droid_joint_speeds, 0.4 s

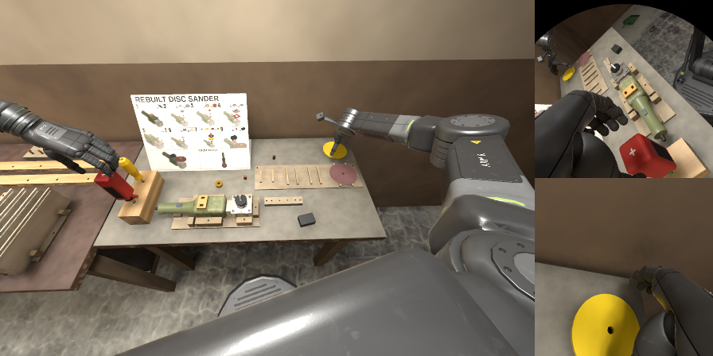R joints 75 55 -103 67 50 -50 82, 564 -503 51, 1 0 -100, 70 -71 0, 96, tips 15 -24 116, 21 118 117, 4 118 118, -12 119 114, -28 115 94. L joints 72 44 -52 62 104 -109 -89, 493 318 252, 0 0 -100, 35 94 0, 62, tips 15 -8 124, 21 -85 125, 4 -86 125, -12 -86 122, -28 -88 109. Torso joints 358. Base. Head -17 53. Camera 66 -22 641, 56 -18 -81, -30 -95 0

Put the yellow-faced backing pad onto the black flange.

[-0.14, -0.10, 0.02, -0.18, -0.03, 0.12, 0.03, 0.00, 0.000, 0.000, 0.000, 0.000, 0.000, 0.000, 0.000, 0.000, 0.000, 0.000, 0.000, 0.000, 0.000, 0.000, 0.000, 0.00, 0.00, 0.00, 0.00, 0.00, 0.00, 0.00, 0.35, 0.000, 0.000, 0.000, 0.000, 0.000, 0.000, 0.000, 0.000, 0.000, 0.000, 0.000, 0.000, 0.000, 0.000, 0.000, 0.000, 0.000, 0.000, 0.000, 0.00, 0.00]
